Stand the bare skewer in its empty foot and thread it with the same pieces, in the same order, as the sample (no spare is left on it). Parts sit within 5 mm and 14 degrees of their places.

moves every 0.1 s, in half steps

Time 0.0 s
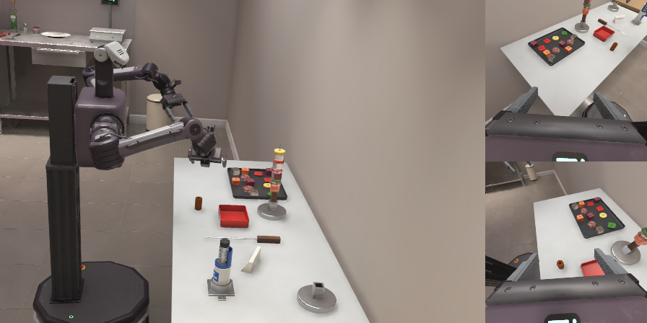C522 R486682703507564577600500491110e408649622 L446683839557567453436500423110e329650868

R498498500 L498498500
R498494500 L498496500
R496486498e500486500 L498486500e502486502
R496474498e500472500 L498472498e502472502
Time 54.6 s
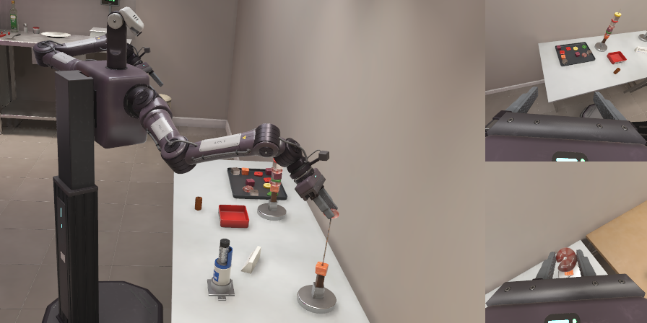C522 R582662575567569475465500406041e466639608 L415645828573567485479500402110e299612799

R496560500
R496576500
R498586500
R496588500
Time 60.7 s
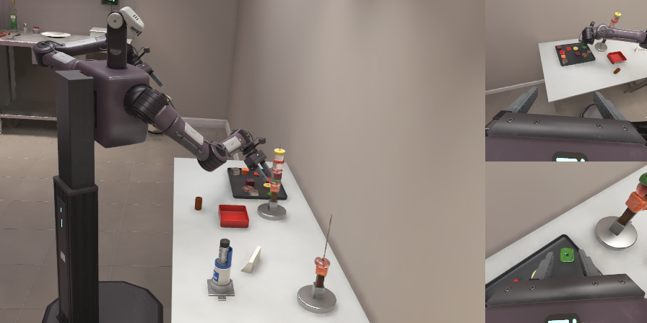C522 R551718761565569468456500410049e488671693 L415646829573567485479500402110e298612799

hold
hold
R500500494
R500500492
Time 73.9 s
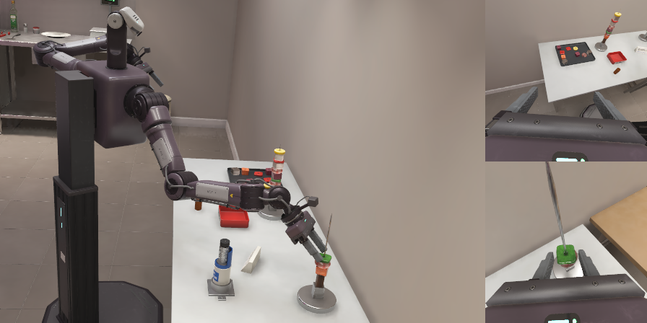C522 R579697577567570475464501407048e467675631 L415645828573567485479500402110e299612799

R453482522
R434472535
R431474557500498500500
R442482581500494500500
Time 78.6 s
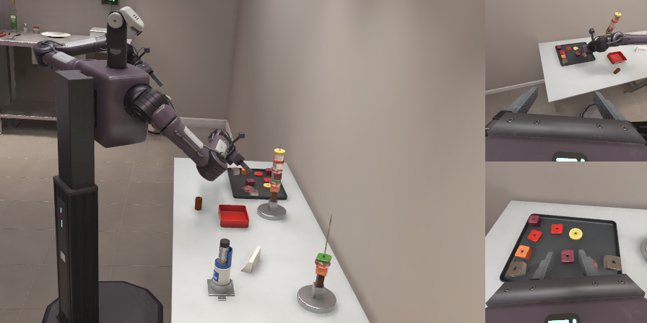C522 R528717780567570525535500406048e489673676 L415646829573567485479500402110e298612799

R500500496
hold
hold
R508512500
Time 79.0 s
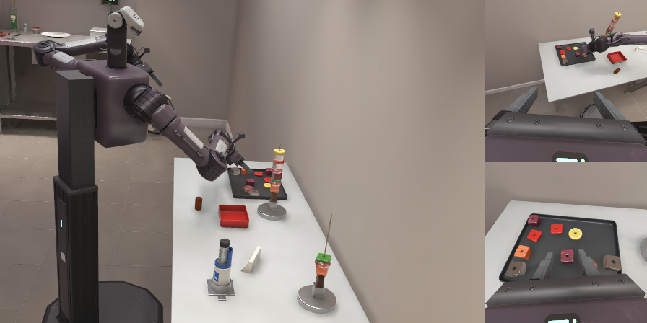C522 R528717780567570525535500406048e489673675 L415646829573567485479500402110e298612799

R516526503500502500500
R520538505500504500500
R522546507500504500500
R514544505
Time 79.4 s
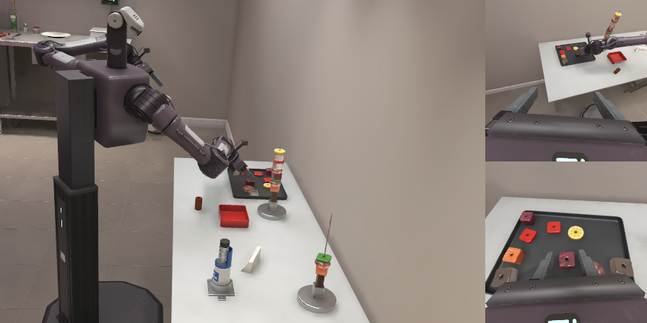C522 R532726781568570523533499406048e490672679 L415646829573567485480500402110e298612799

R506538500
R502528496
R500518496
R498508498
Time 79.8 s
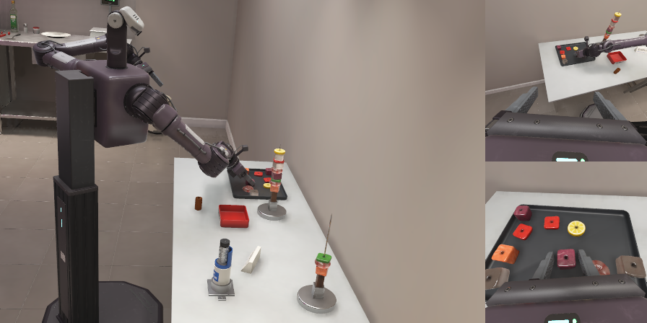C522 R533732781568570523533500406048e490672681 L415645829573567485479500402110e298612799

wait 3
R500498496500500500497
hold
hold
R498500498500500500496
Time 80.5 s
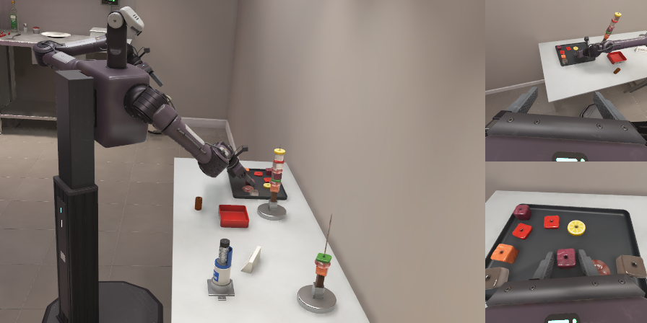C522 R533732781568570523533500406048e490672681 L415646829573567485479500402110e298612799

hold
R500498498502500500497
hold
R500498498500500500497
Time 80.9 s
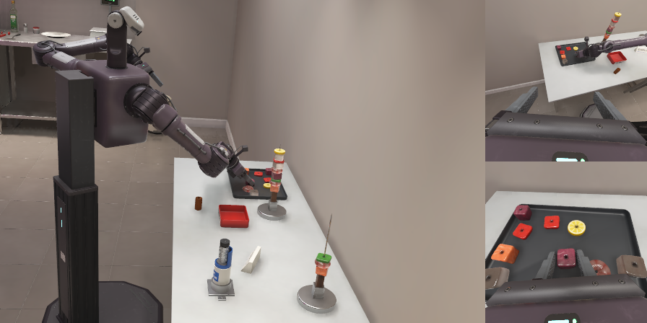C522 R533732781568570524533500406041e490672680 L415646829573567485479500402110e298612799

hold
R500498498500500500497
hold
R498500496500500500497
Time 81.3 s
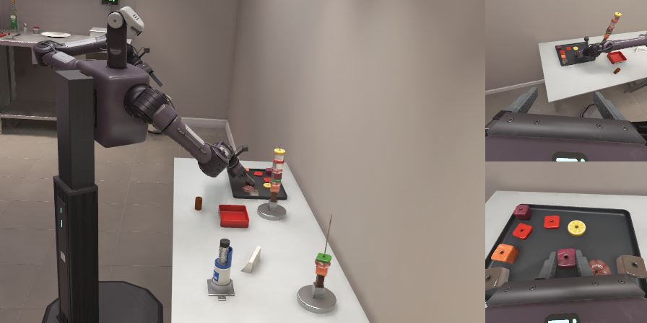C522 R533732781568570524533500406035e490672681 L415646829573567485479500402110e298612799

R498500496
R500500498500500500497
R500500498
hold
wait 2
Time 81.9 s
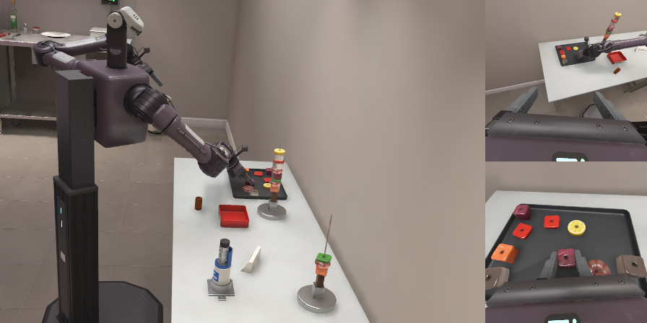C522 R533732781568570523533500406032e490672681 L415646829573567485479500402110e298612799

R500486496
R498468494
R497446486500502502500
R495432472496506504500
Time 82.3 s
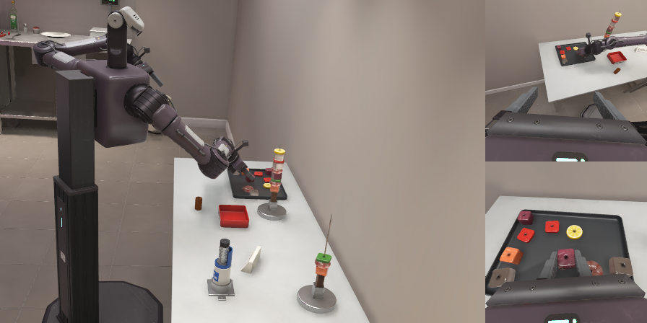C522 R532724779567571522532500405032e490672678 L415646829573567485479500402110e298612799

R493426448494508506500
R490430425492510506500
R493440408490514505500
R493452398490516507500
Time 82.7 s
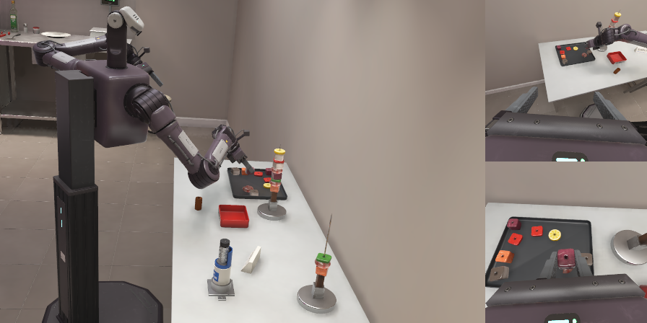C522 R530710763565575512524495403032e483679670 L415645829573567485479500402110e298612799

R493464394490516507500
R495470392488516505500
R497474390490516505500
R500476388490516504500e448522459
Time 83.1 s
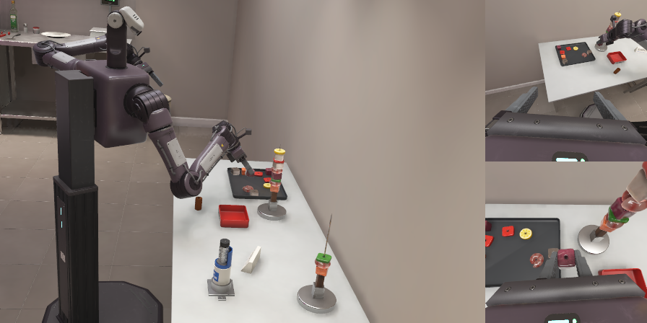C522 R530703739562578499513488402032e468689663 L415646829573567485479500402110e298612799

R500478388490516504500e454516458
R501478390492516504500e454512464
R503478390494516502500e452510468
R505478390492514500500
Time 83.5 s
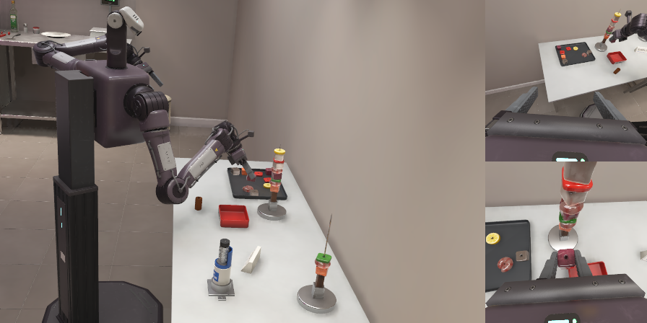C522 R530698715560579488503483402032e457692654 L415645829573567485479500402110e299612799

R507478390492514500500
R511478392494514500500
R511476392496514500500
R513474393496514500500
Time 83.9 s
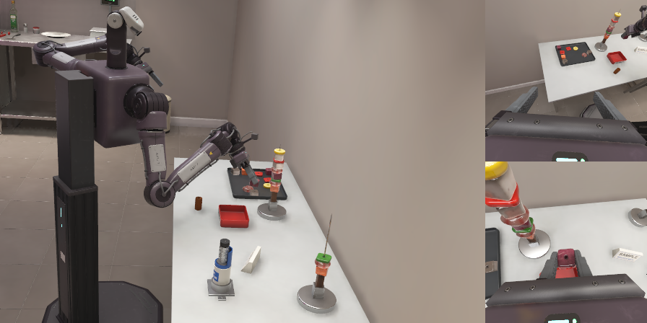C522 R533693692559578478493479403032e447693649 L415645829573567485479500402110e299612799

R515474395496514498500
R517474395498514498500
R517472395498514496500
R519472395498512496500
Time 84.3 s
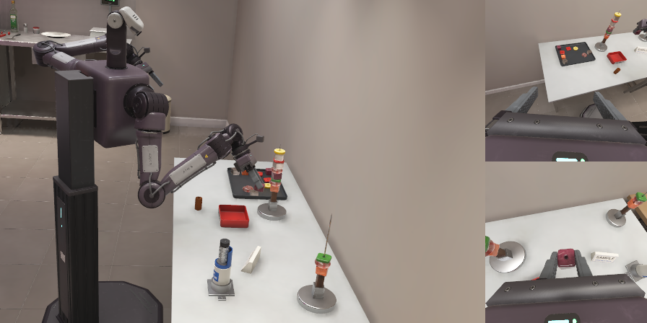C522 R536688672558577472484477404032e440695651 L415645829573567485479500402110e299612799

R521470397498512496500
R523468399500512496500
R525468399500512494500
R527466399500512494500
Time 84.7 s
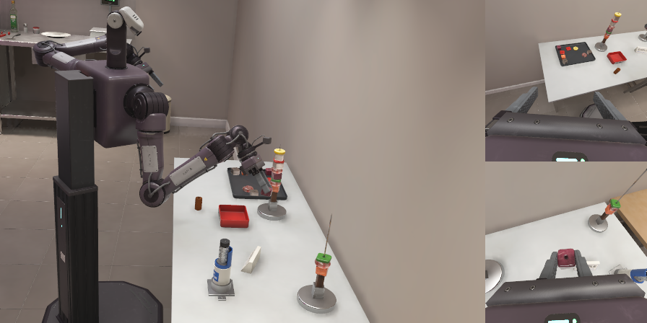C522 R542681646557575466473478406032e442696657 L415646829573567485479500402110e299612799

R529464399502512494500
R531462401504512492500
R533462404502512492500
R533460404502512492500
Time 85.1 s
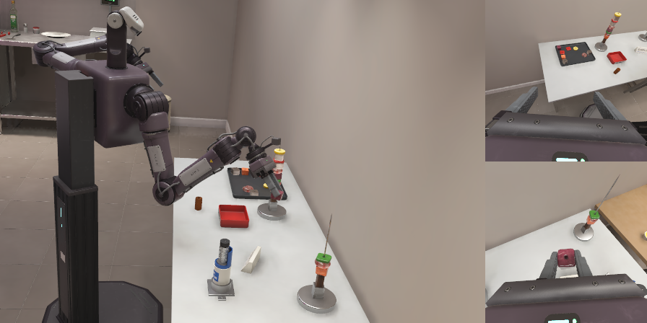C522 R549673625557573463464482408032e454694660 L415645829573567485479500402110e299612799

R535458404504510492500
R537456406506510492500e573466482
R539456408506510492500e571458471
R541456410506510490500e562452459
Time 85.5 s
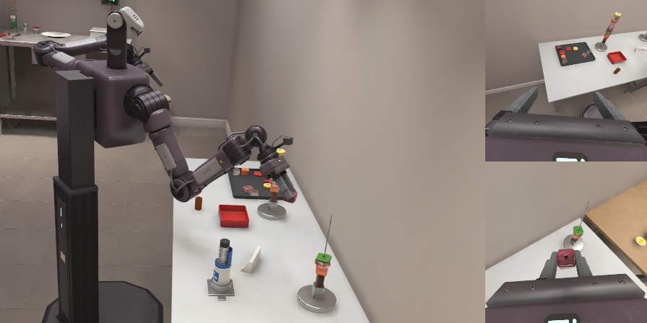C522 R557664605559572463457489411032e469687656 L415645828573567485479500402110e299612799

R542456410506510490500e553448451
R544456414508510490500
R544462422508508490500
R543468432506506492500
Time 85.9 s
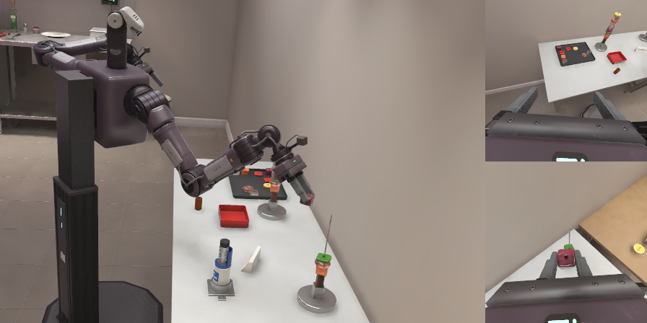C522 R567656586561571463451497413032e479676645 L415645828573567485479500402110e299612799

R534480452504504494500
R523492473502502496500
R510498491
hold
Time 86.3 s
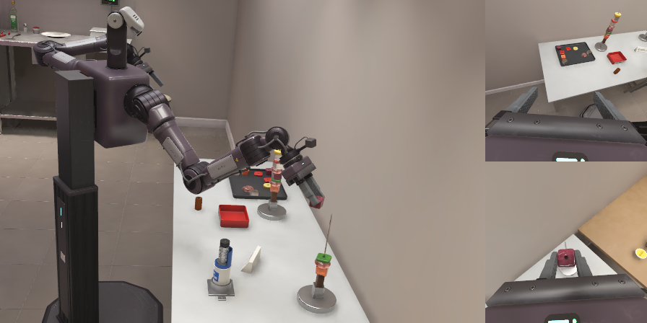C522 R572655581561570464449500414032e481670640 L415645828573567485479500402110e299612799

hold
hold
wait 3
R496496502
hold
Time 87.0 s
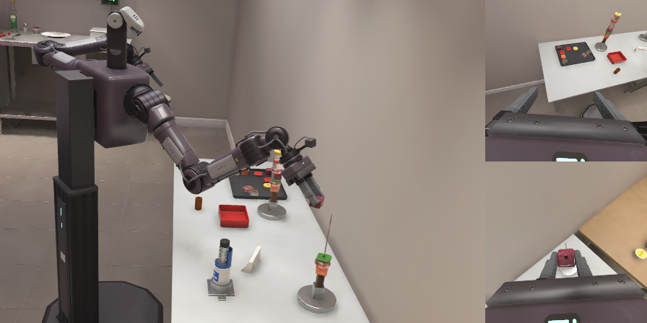C522 R572655581561570464449499414032e481670640 L415645828573567485479500402110e299612799

hold
hold
R508498494
R519498487
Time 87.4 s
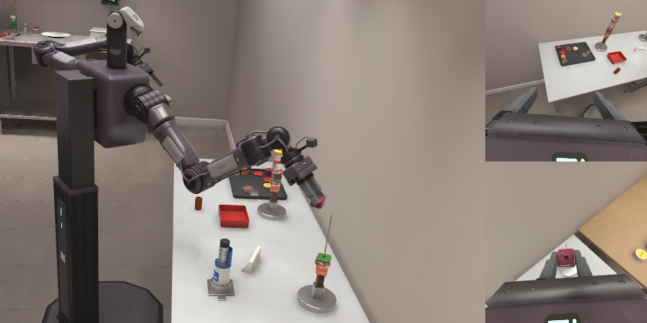C522 R573655580561570464449500414032e481670639 L415645828573567485479500402110e299612799

R529498481
R533500478
R529500479
R523500485
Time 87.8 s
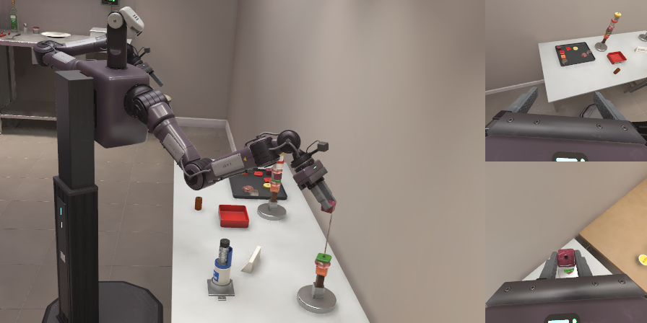C522 R580656576561570464449499414032e482664634 L415645828573567485479500402110e299612799

R512498491
R506500496
R502502498
R498508500
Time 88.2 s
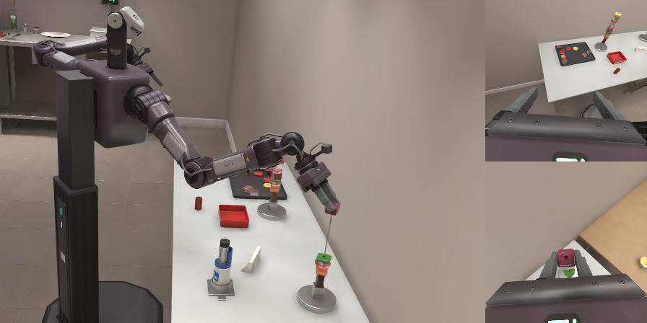C522 R582657575561570464449499414032e482662632 L415645828573567485479500402110e299612799

R496514500
R496520500
R496534500
R496552502
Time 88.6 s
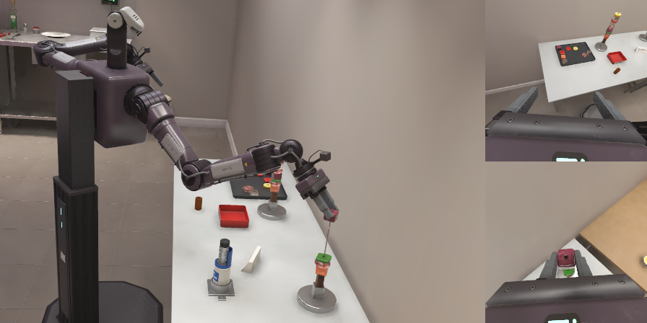C522 R582662575561570464449499414032e480665632 L415645828573567485479500402110e299612799

R498570502
R498582500
R496590500
R496588500
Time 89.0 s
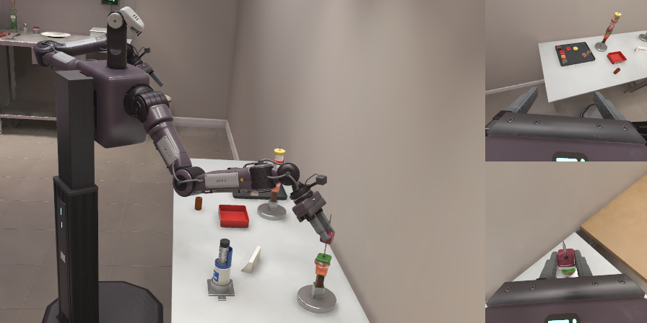C522 R582680575561570464449499414032e474671632 L415645828573567485479500402110e299612799

R496570502
R496552502
R496532500
R498514500
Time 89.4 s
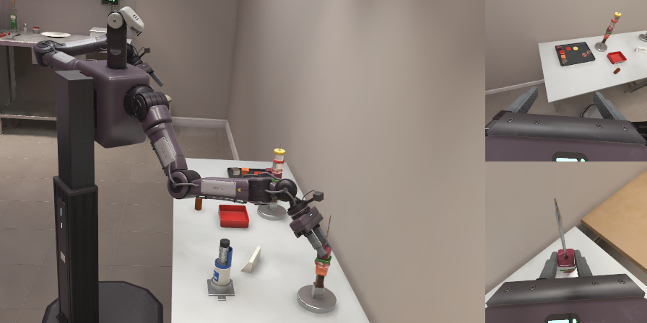C522 R582693575561570463449499414032e470674632 L415645828573567485479500402110e299612799

hold
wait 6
R498496500500500500527
hold
hold
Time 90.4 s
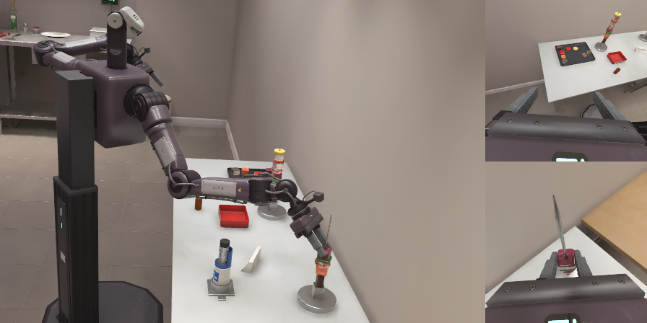C522 R582693575561570464449499414032e470674632 L415645828573567485479500402110e299612799

hold
hold
hold
hold
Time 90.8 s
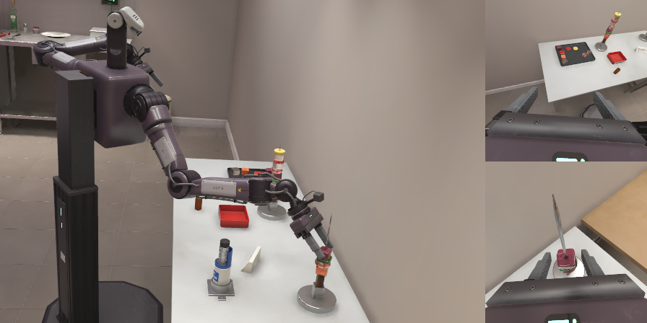C522 R582693575561570464449499414059e470674632 L415645828573567485479500402110e299612799

hold
R488494505
R473488515
R454482532502500500500
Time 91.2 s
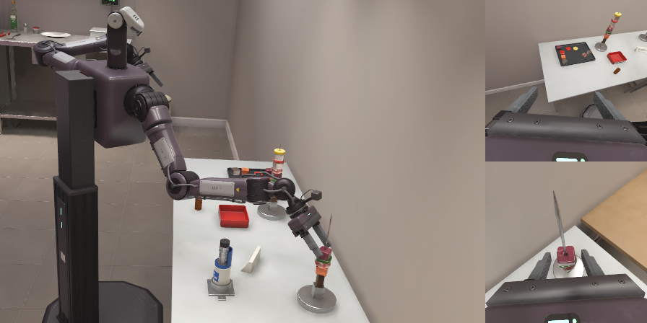C522 R580692576561570464449499414059e468676633 L415645828573567485479500402110e299612799

R438478549504502498500e468548540
R433482567508502498500e469554559
R442494587512502499500e476550573
R451504600516502497500
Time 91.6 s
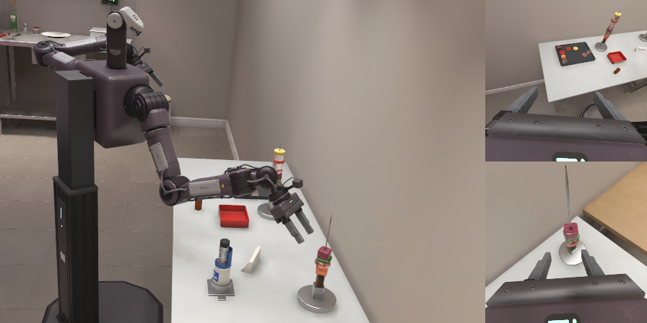C522 R567689591562571467448505415059e461686644 L415645828573567485480500402110e299612799

R455512606518502497500
R457514606518502499500
R459512606516502499500
R459512606516502497500
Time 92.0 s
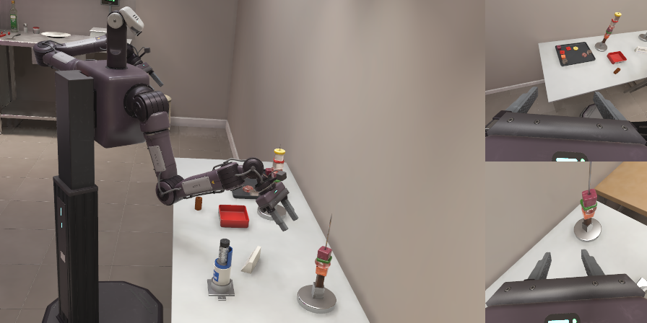C522 R557692614563574474447516417059e455694662 L415645828573567485479500402110e299612799

R461514608516502497500
R463514608514500497500
R463514606512500499500
R463514606512500499500
